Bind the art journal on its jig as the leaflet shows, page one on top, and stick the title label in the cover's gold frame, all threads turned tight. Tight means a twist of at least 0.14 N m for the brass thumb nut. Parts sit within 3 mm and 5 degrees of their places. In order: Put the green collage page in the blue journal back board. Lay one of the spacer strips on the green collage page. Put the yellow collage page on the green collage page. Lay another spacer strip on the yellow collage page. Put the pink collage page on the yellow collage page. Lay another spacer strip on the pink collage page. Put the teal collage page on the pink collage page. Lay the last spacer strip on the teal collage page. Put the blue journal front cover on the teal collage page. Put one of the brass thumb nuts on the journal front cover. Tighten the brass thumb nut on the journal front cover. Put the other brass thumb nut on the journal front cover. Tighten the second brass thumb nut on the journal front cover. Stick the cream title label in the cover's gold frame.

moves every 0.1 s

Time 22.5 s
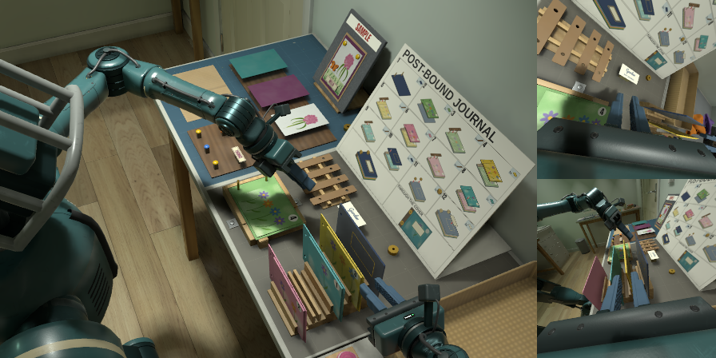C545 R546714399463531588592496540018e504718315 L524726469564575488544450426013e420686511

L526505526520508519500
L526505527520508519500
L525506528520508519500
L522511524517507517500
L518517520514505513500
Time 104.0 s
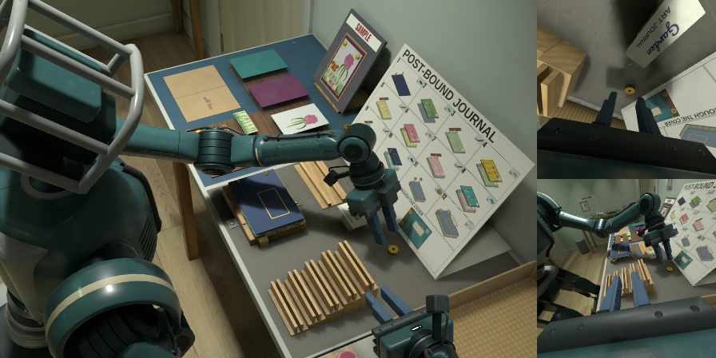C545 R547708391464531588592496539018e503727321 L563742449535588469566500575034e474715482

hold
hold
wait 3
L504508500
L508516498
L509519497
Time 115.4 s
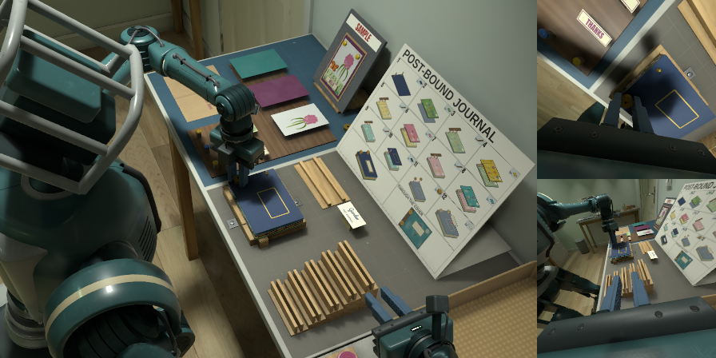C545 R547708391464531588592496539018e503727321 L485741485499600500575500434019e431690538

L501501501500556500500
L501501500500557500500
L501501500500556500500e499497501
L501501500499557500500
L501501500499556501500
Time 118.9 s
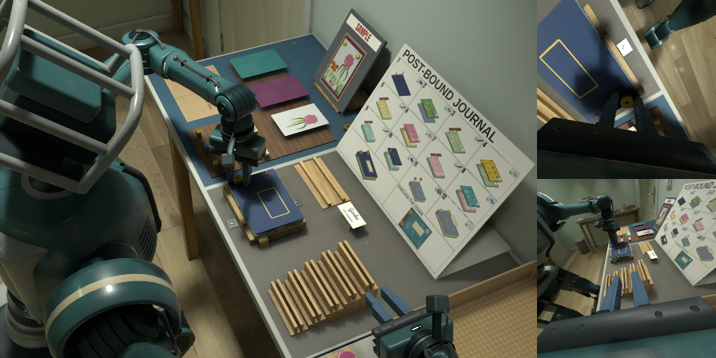C545 R547708391464531588592496539018e503727321 L485741485499600500405499530027e432692537

L500500500500444499500
L500500500500443499500e498500501
L500500500500448500500
L500500500500467500500
hold
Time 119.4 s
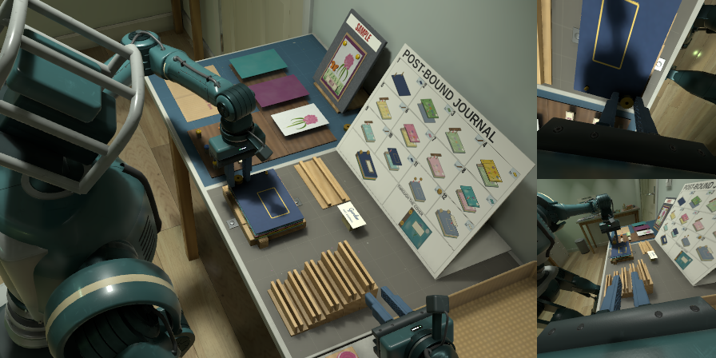C545 R547708391464531588592496539018e503727321 L485741486500600499413499451027e431692537

L500500500500498500500
hold
hold
L500500500500523500473
L500500500500547500500
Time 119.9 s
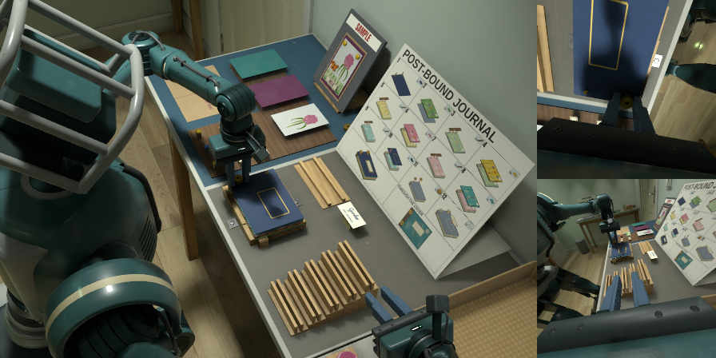C545 R547708391464531588592496539018e503727321 L485741485500600499404499471021e431693537

L499500500500556500500
L500500501500557500500e499496501
L500500501500556500500
L500500501500556500500
L500500501500557501500
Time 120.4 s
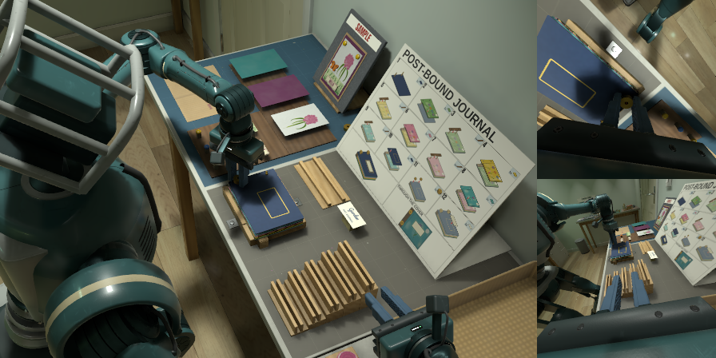C545 R547708391464531588592496539018e503727321 L485741485500600500427500568020e431692537

L500500501500557501500
L500500501500556501500e501495500
L500500500500556501500
L501500500500557501500
L501500500499556501500
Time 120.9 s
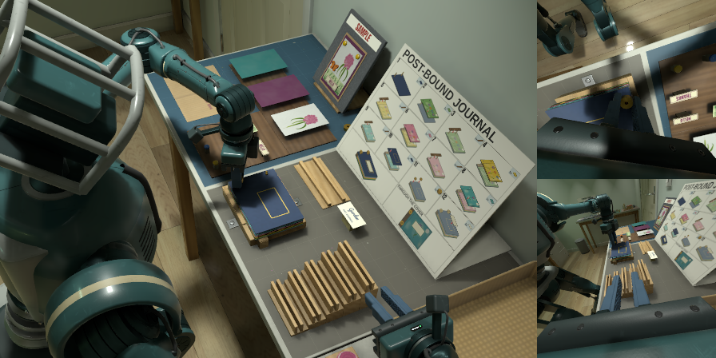C545 R547708391464531588592496539018e503727321 L485741486500600500512500599020e431691537

L501500500499556500500
L500500500499557500500
L500500500499557500500e498496501
L500500500500556500500
L500500500500557501500
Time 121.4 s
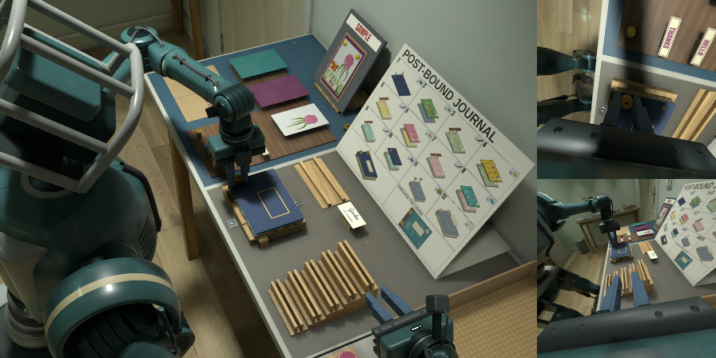C545 R547708391464531588592496539018e503727321 L485741486500600500595500531020e431690538

L500501500500557501500
L500500500500557501500
L500500500499557501500
L500500500499557501500e499496501
L500501500500556501500
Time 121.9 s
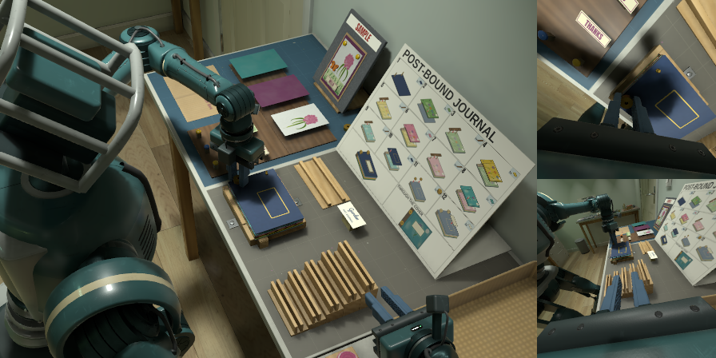C545 R547708391464531588592496539018e503727321 L485741486500600500574500433020e431690538

L500500500500556500500
L500500500500556500500
L499500500500557501500
L499500500500557501500
L499500500500557501500e501496500
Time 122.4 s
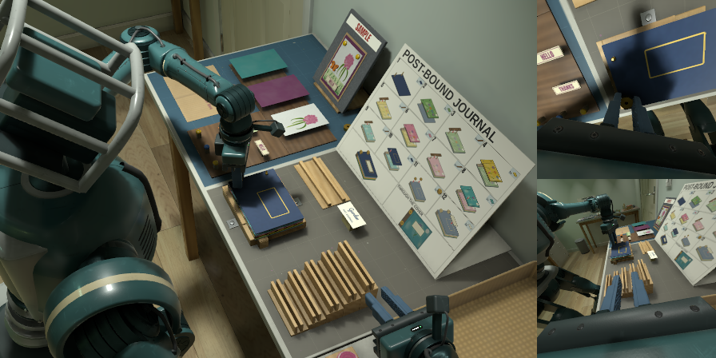C545 R547708391464531588592496539018e503727321 L485741485500600500490500400020e431690537

L500500500500553501500
L500500501500533501500
hold
L500500501500502500500
hold
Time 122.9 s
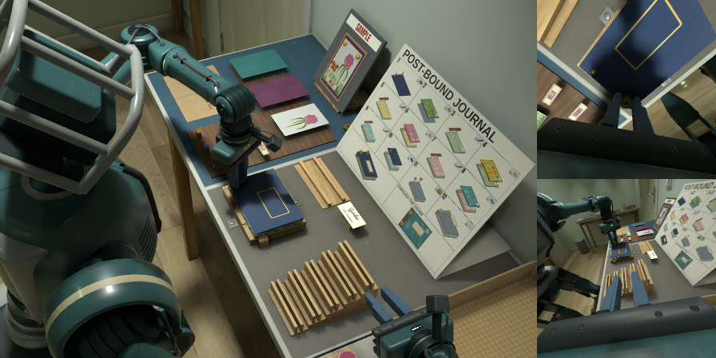C545 R547708391464531588592496539018e503727321 L485741485500600500443500418020e432689538

L500500501500496500510
L500500501500476500507
L500500500500455500500
L500500500500446499500
L500500500500444499500e498499501
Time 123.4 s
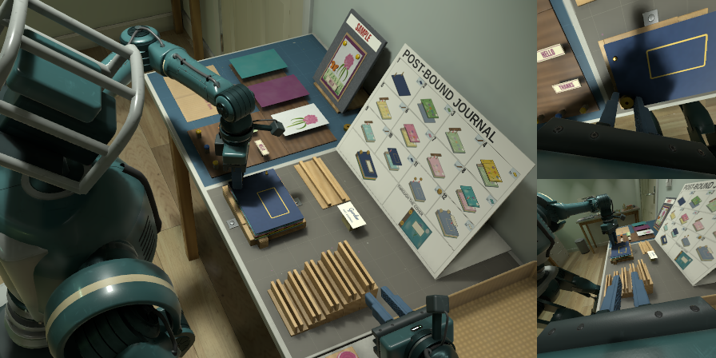C545 R547708391464531588592496539018e503727321 L485741486500600500493500400027e431690538

L500500500500444500500
L500500500500443500500
L500500500501443500500
L500500500501443499500
L500500499500444499500e501499499
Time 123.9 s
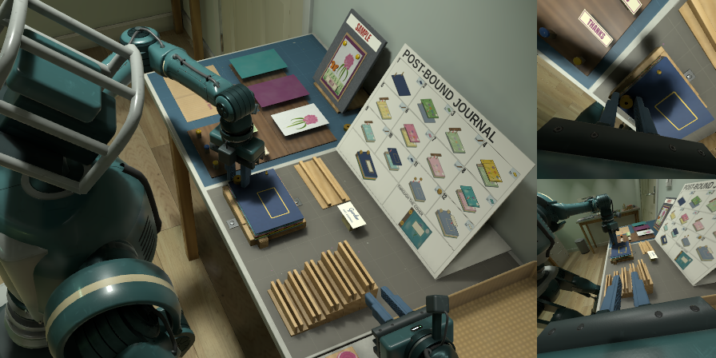C545 R547708391464531588592496539018e503727321 L485741486500600500588500452027e431690538

L499500500500444500500
L500499500500444500500
L500500500500444500500
L500500500500443500500
L500500500501443500500e501497500
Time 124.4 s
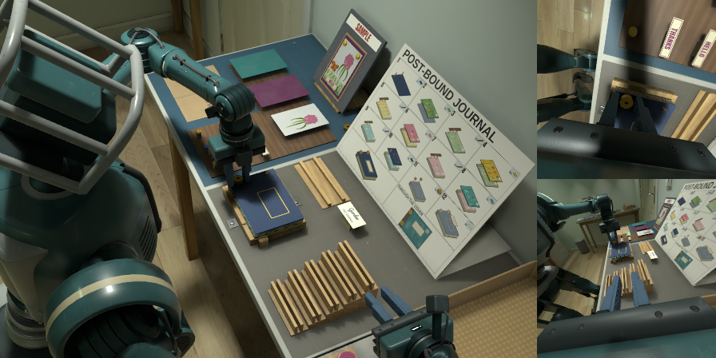C545 R547708391464531588592496539018e503727321 L485741486500600499585501552027e431691538

L500500500501444500500
L500500500500444499500
L500500500500444499500
L500500500500444500500
L500500500500444500500
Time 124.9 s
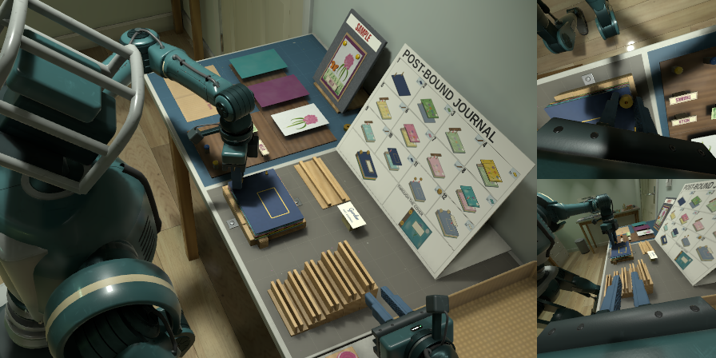C545 R547708391464531588592496539018e503727321 L485741486500600500499500600027e431691538

L500500500500444500500e500499500
L500500500501444500500
L500499500501443500500
L500500500500443499500
L500500500500444499500
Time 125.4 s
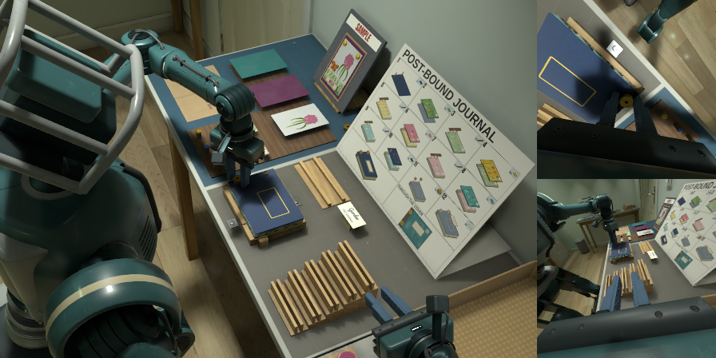C545 R547708391464531588592496539018e503727321 L485741486500600500413500549027e431692537

L500500500500444500500e500500500
L501500499500443500500
L500500499500443499500
L500500500501448499500
L500500501501467500500
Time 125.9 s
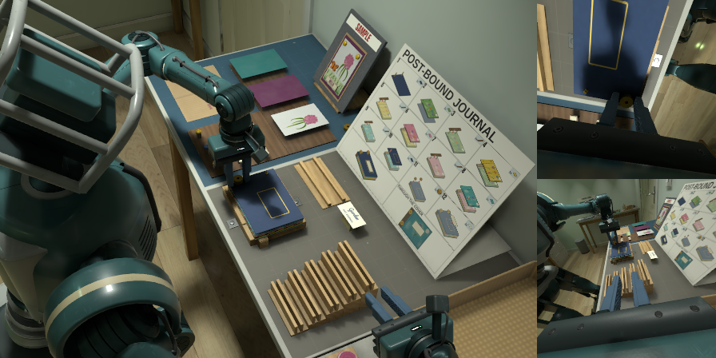C545 R547708391464531588592496539018e503727321 L485741486500600500411500455027e431693537

L500500500500487500500
hold
hold
L500500500500524500473e501495500
L500500500500547501500
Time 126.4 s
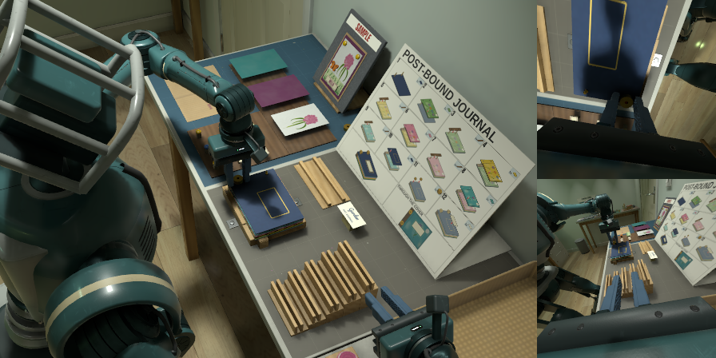C545 R547708391464531588592496539018e503727321 L485741486500600500404500472022e431692537

L500500500500556501500
L500500500499556501500
L500500500499556500500
L500500500500556500500e500496500
L500500500500557501500
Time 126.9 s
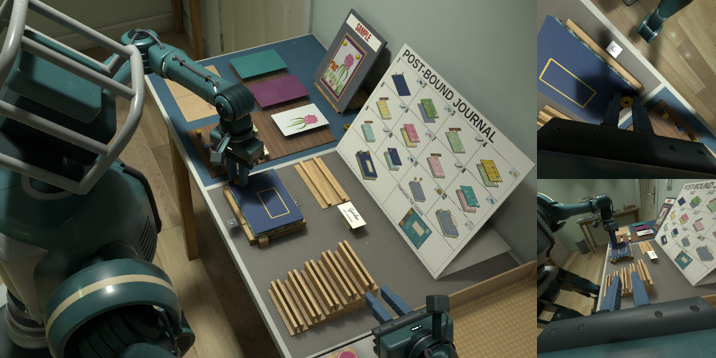C545 R547708391464531588592496539018e503727321 L485741486500600500420500560020e431692537

L500500500500557501500
L500500500500557501500
L500500500500557501500
L500500500500557501500e501497500
L500500500500556501500
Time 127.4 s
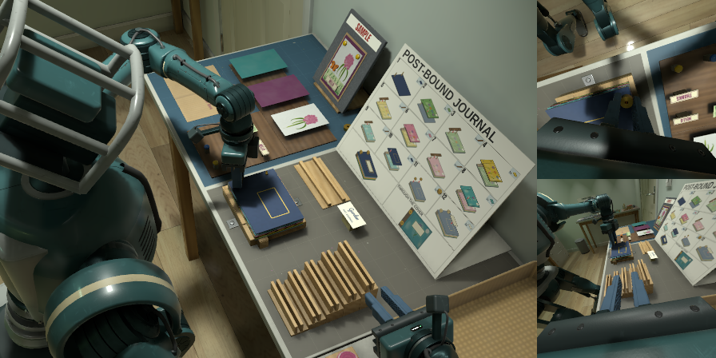C545 R547708391464531588592496539018e503727321 L485741485500600500522500597020e431691537

L500500500500557500500
L500500500500556500500
L500500500500556501500
L500500500500557501500e501497500
L500500500499556501500
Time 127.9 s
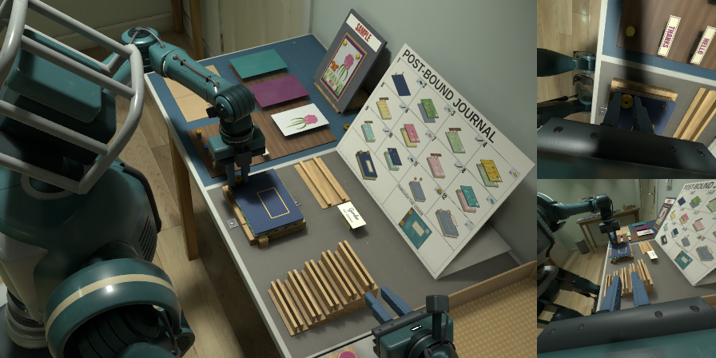C545 R547708391464531588592496539018e503727321 L485741485500600500592500540020e432690537

L500500500499556501500
L500501500499556500500
L500501500500557500500e500497500
L500500500500557501500
L500500500500557501500
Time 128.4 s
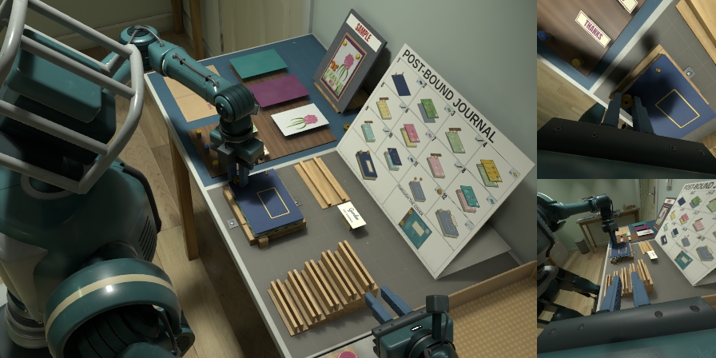C545 R547708391464531588592496539018e503727321 L485741485500600500574500432020e431690538

L500500501500556501500
L500500501500556501500
L500500500500557501500e501496500
L500500500500556500500
L500500500500556500500
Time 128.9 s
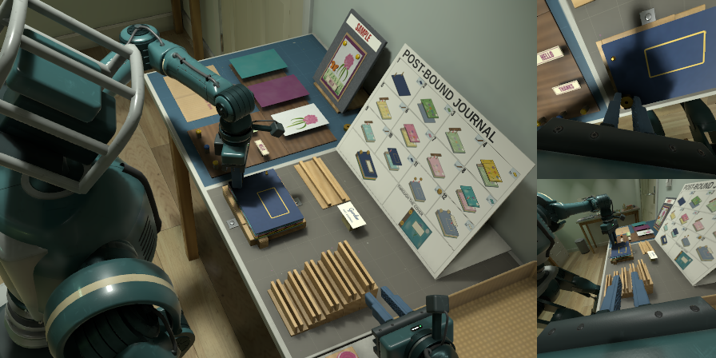C545 R547708391464531588592496539018e503727321 L485741485500600500479500402020e431689538

L500500500500553501500
L500500500500533501500
hold
L500500500500502500500
hold
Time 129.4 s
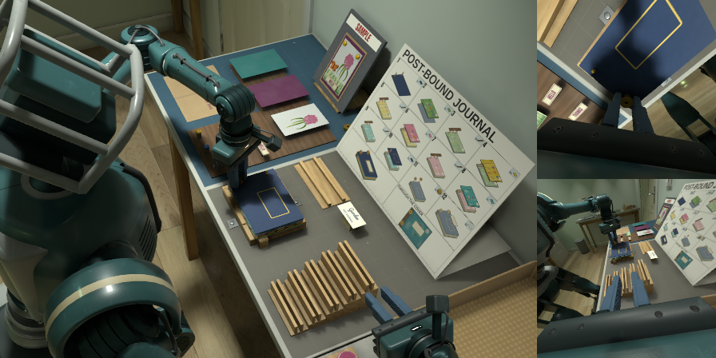C545 R547708391464531588592496539018e503727321 L485741485500600500442500418020e431689538

hold
L500500500500478500510
L500500500500456499507
L500500500500447499500e498498501
L500500500500446500500
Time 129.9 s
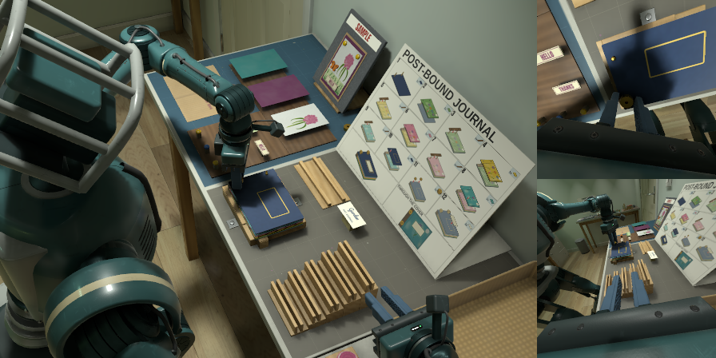C545 R547708391464531588592496539018e503727321 L485741486500600500500500400027e431689538

L500500500500446500500
L500501500500447500500
L500500500501446500500
L500499500501446500500e500498501
L500500500500446499500
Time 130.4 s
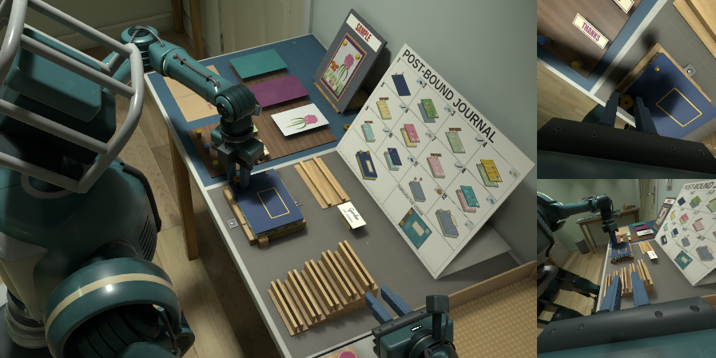C545 R547708391464531588592496539018e503727321 L485741486500600500584500445027e431690537

L500500500500446499500
L500500500500447500500
L500500500500446500500
L500500500501447500500
L500500500501446500500e501498500
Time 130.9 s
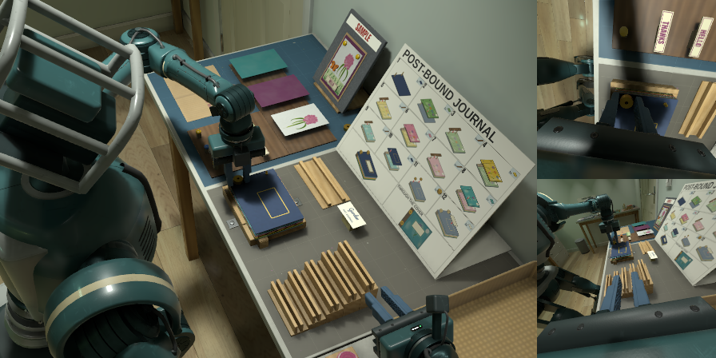C545 R547708391464531588592496539018e503727321 L485741486500600500595500531027e431691538

L500500500500446500500
L500500500500446499500
L500500500500446500500
L500500500500445500500
L500500500500446500500e500499500
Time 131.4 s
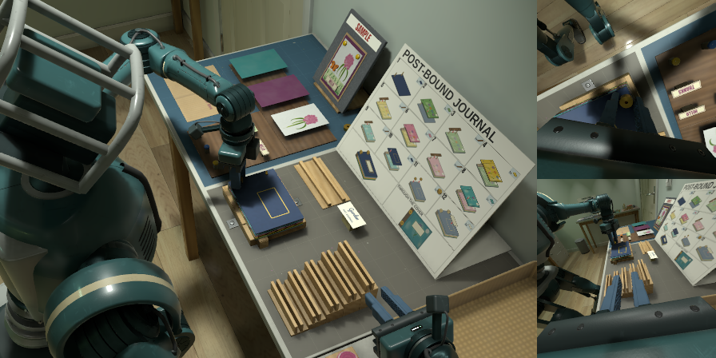C545 R547708391464531588592496539018e503727321 L485741486500600500516500599027e431691537

L500500500501447500500
L500500500501446500500
L500500500500446499500
L500500500500446499500
L500500500500446500500e499499501
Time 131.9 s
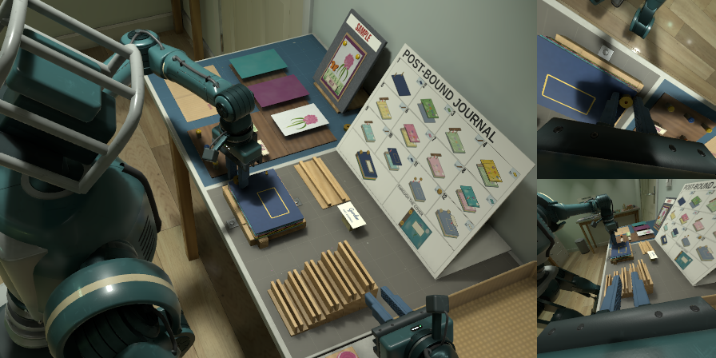C545 R547708391464531588592496539018e503727321 L485741486500600500433500575027e431692537

L500500500500446500500
L500500500501446500500
L500500500501445500500
L500500500500450499500
L500500500500469499500
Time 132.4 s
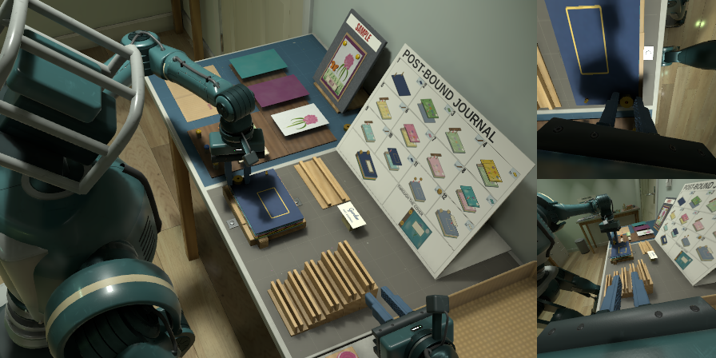C545 R547708391464531588592496539018e503727321 L485741486500600500401500486027e431693537

L500500500500489500500
hold
hold
L500500500500522500473e499496501
L500500500500543500500
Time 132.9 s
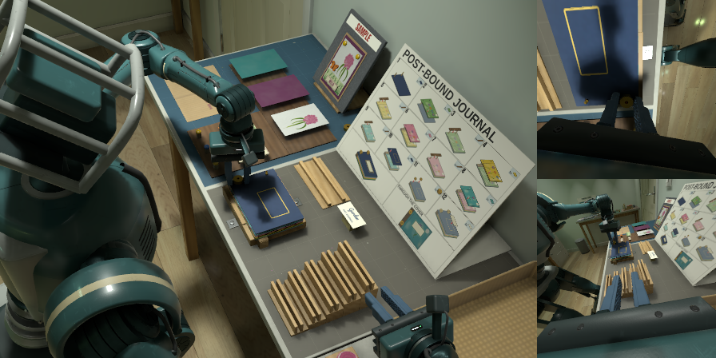C545 R547708391464531588592496539018e503727321 L485741486500600500400500497022e431692537

L500500500500552500500
L500500500500553500500
L500500500500553501500
L500500500499552501500
L500501500499553501500e499497501
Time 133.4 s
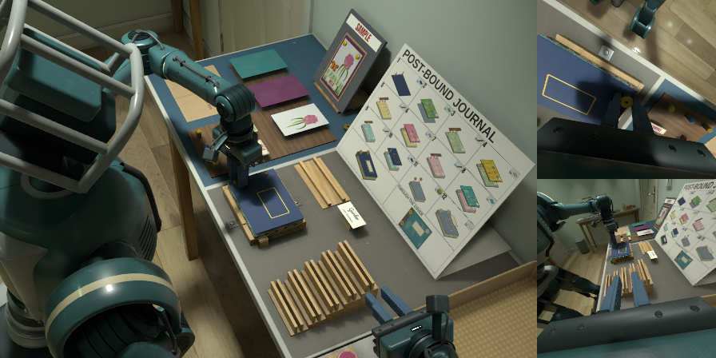C545 R547708391464531588592496539018e503727321 L485741486500600500441500581020e431692537

L500501500500553501500
L500501500500553500500
L500501500500553500500
L499501500500552501500
L500501500500553501500e500498501
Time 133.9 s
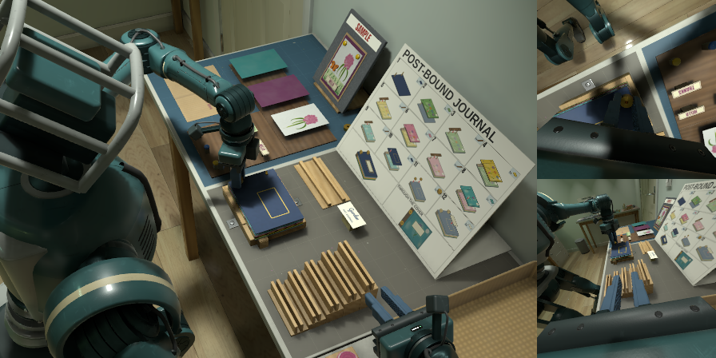C545 R547708391464531588592496539018e503727321 L485741485500600500534500594020e431691537

L500501500500553501500
L500501500500553501500
L500501501500552501500
L500501501499552500500e499497500
L500501501499552501500
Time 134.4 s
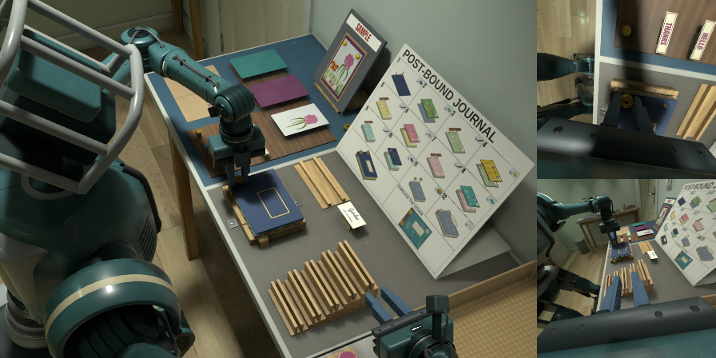C545 R547708391464531588592496539018e503727321 L485741485500600500597500526020e431690538

L500501501500553501500
L500501501500554501500
L500501501500553500500
L500501500500552500500e500498500
L500501500500553501500
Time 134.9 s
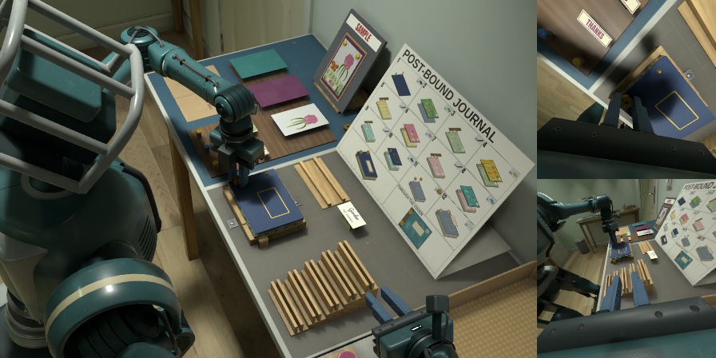C545 R547708391464531588592496539018e503727321 L485741486500600500576500434020e431690538

L500501500500554501500
L500500500499553501500
L499500500499554501500e500497500
L500500500500551500500
L500500500500532500500
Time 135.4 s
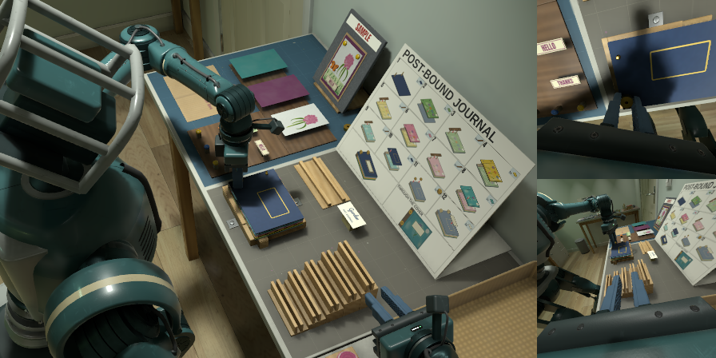C545 R547708391464531588592496539018e503727321 L485741485500600500494500400020e431689538

hold
L500500500500503500500
hold
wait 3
L500500500500522500500
L500500500500541500500
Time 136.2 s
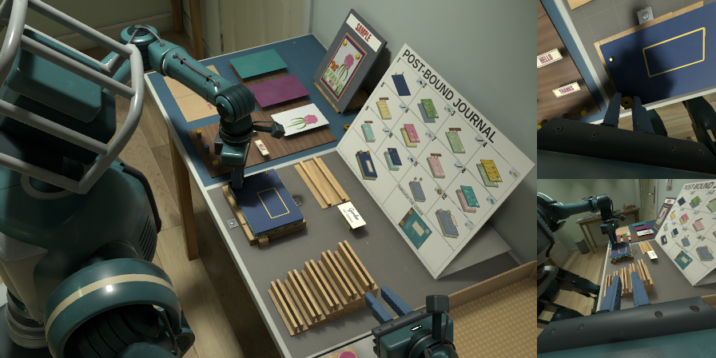C545 R547708391464531588592496539018e503727321 L485741485500600500478500402020e431689538

L500500500500531500500
L500500500500512500500
hold
L500500500500501500500
hold
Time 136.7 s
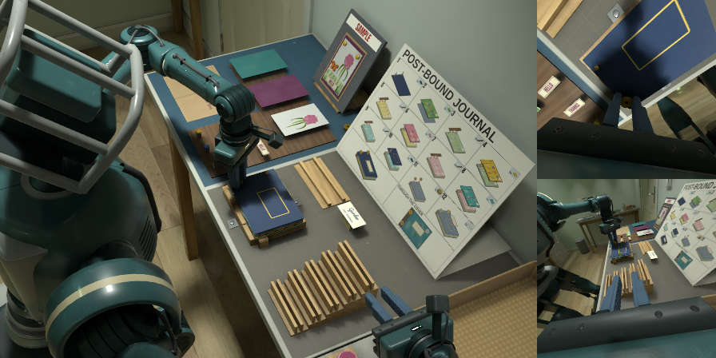C545 R547708391464531588592496539018e503727321 L485741485500600500452500412019e431689538

hold
hold
L500500500500500500510
hold
hold
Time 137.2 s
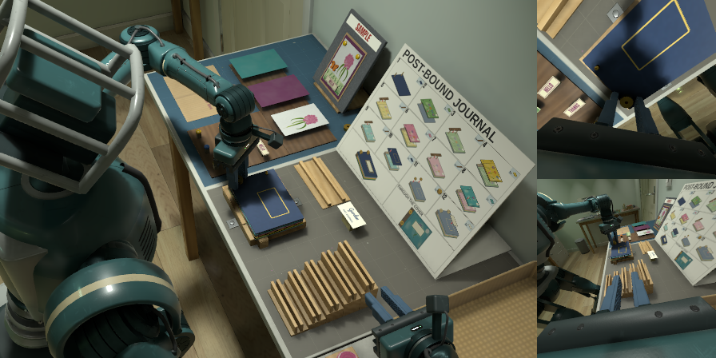C545 R547708391464531588592496539018e503727321 L485741485500600500452500412029e431689538

hold
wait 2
L500490500500500500505
L500481501500499500500
L503480503500491499500
L506485505501482498500e501489500
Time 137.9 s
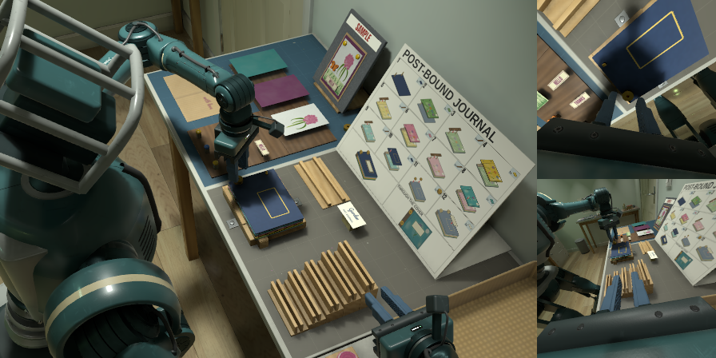C545 R547708391464531588592496539018e503727321 L486734486501600500460500408034e431687538

L510486509501472497500
L512486511500466496500
L514488513500462496500
L515491514500461495500
L516493515499461495500
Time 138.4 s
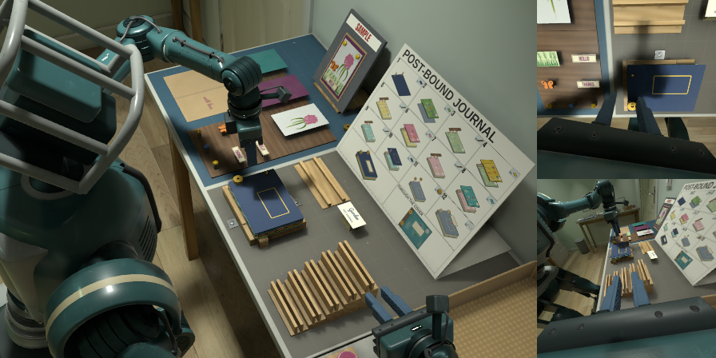C545 R547708391464531588592496539018e503727321 L493728493507600503525501403034e431684538

L517494516498461495500
L518495517498461495500
L518496516498460494500e500496500
L518496517497460494500
L519496517497461494500
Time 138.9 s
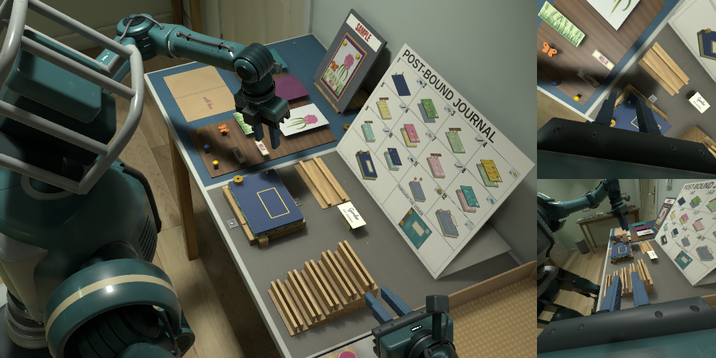C545 R547708391464531588592496539018e503727321 L502726502514599505583491445034e431683538

L520497518496461493500
L520499518496461493500
L519499518495461493500
L520499518494461493500
L520500518494462493500e505501498
